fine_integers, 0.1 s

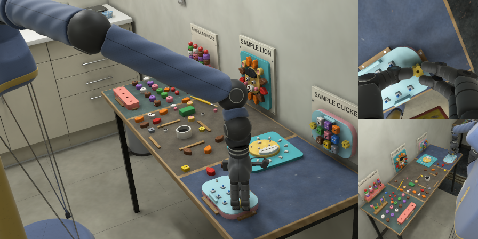R 261 -1113 839, -1 0 -100, -81 -58 1, 12, tips 0 -21 159, 15 14 161, -15 12 161. Base. Camera -620 -1880 1735, 59 67 -45, 71 -70 -11
26072,-111348,83881,27902,-14360,-84,1174,0,-2105,15855,1517,1446,16110,-1517,1193,16101,0,0,0

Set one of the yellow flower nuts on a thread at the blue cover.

26106,-111294,83502,27887,-14376,-55,0,0,-1359,15499,1517,691,15743,-1517,538,15732,2,1,5
